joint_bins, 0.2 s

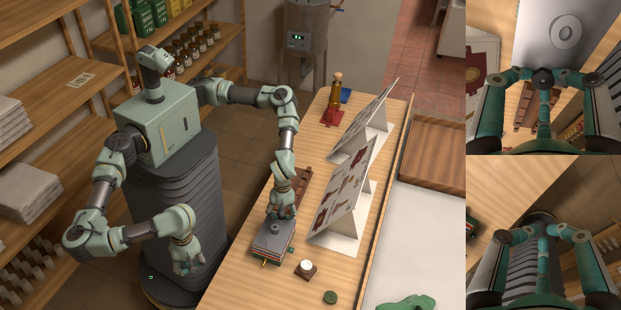R joints 81 64 -72 113 -134 125 -22, 432 -352 181, 0 0 -100, -89 -45 0, 14, tips 0 -15 147, 13 8 147, -13 8 146. L joints 100 13 -117 84 -100 80 -77, 534 50 98, 0 1 -100, -50 -87 0, 31, tips 0 23 145, 20 -14 146, -21 -9 145. Torso joints 384. Base. Camera 1000 -807 1278, -46 58 -67, 81 58 -5

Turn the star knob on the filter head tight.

128 128 128 128 128 128 128 25 128 128 128 128 128 128 128 128 128 130 127 125 129 132 124 40 28 128 128 128 129 129 129 129 127 129 128 128 128 128
